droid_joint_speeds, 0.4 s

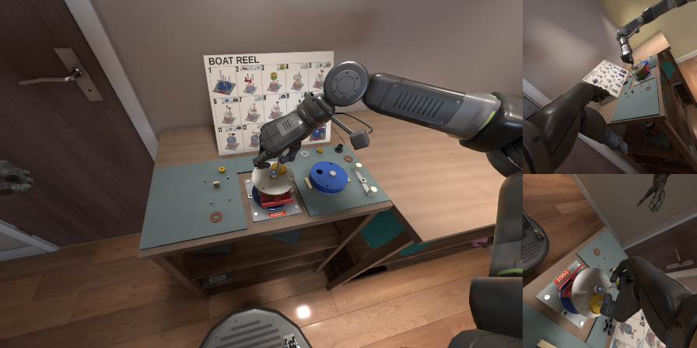R joints 112 54 -93 110 118 -60 -51, 458 -131 127, 21 2 -98, -14 99 -1, 13, tips 17 27 106, 18 67 108, 6 43 70, -10 41 60, -22 40 55. L joints 88 100 -71 108 154 -62 -68, 389 345 186, 21 -45 -87, -37 78 -50, 96, tips 15 12 123, 21 -106 124, 4 -106 125, -13 -107 122, -28 -104 102. Torso joints 182. Base. Head -13 40. Camera 156 -18 461, 63 -17 -76, -22 -97 4

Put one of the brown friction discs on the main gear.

[0.15, -0.15, 0.00, 0.00, 0.02, 0.00, 0.34, 0.74, -0.003, -0.021, 0.001, -0.003, 0.020, 0.000, 0.000, 0.001, 0.005, 0.000, -0.006, 0.011, -0.001, 0.001, 0.008, -0.01, 0.00, -0.01, 0.00, 0.00, 0.01, -0.01, 0.00, 0.000, 0.000, 0.000, 0.000, 0.000, 0.000, 0.000, 0.000, 0.000, 0.000, 0.000, 0.000, 0.000, 0.000, 0.000, 0.004, 0.000, 0.000, 0.000, 0.00, 0.00]
